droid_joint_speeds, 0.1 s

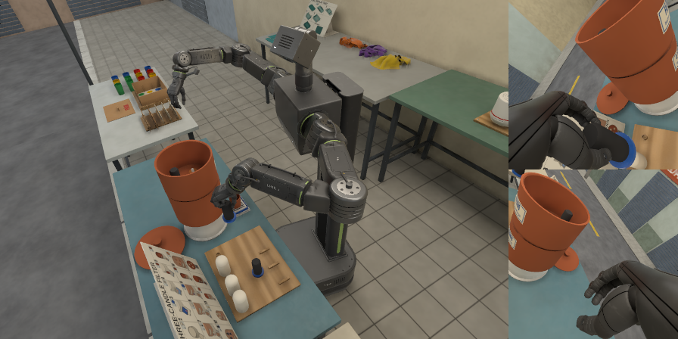R joints 123 72 -110 90 117 -69 -29, 520 -359 1185, 0 0 -100, 71 71 0, 22, tips 13 22 105, 20 57 105, 5 56 105, -8 34 56, -18 33 50. L joints 111 80 -108 130 79 -56 26, 443 250 1092, 1 0 -100, -88 47 -1, 29, tips 13 -19 104, 20 -60 105, 5 -61 105, -9 -35 47, -18 -34 43. Torso joints 784. Base. Camera 456 964 1858, -13 -74 -66, -96 27 -11

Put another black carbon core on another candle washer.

[0.01, 0.00, 0.00, -0.01, 0.00, -0.01, 0.00, 0.72, 0.000, 0.000, 0.000, 0.000, 0.000, 0.000, 0.000, 0.000, 0.000, 0.000, 0.000, 0.000, 0.000, 0.000, 0.000, 0.86, -0.28, -0.13, -0.25, 0.61, -0.46, 0.00, 0.83, 0.000, 0.000, 0.000, 0.000, 0.000, 0.000, 0.000, 0.000, 0.000, 0.000, 0.000, 0.000, 0.000, 0.000, 0.000, -0.005, 0.000, 0.000, 0.00]
